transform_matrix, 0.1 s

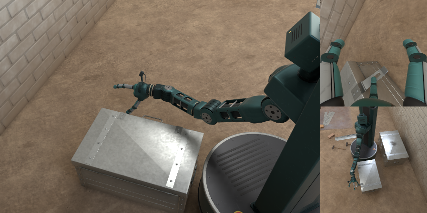R 707 338 251, 56 50 -66, -39 -55 -74, 148, tips 0 -84 153, 73 42 153, -70 41 153. Camera -403 708 1453, 60 -30 -74, -44 -90 1
matrix: 0.729 -0.389 0.564 0.707 -0.675 -0.546 0.496 0.338 0.115 -0.742 -0.660 0.251; gripper: 0.148; thumb: 0.000 -0.084 0.153; index: 0.073 0.042 0.153; middle: -0.070 0.041 0.153

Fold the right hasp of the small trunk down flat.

matrix: 0.721 -0.405 0.562 0.694 -0.686 -0.537 0.492 0.347 0.103 -0.740 -0.665 0.233; middle: -0.073 0.042 0.152
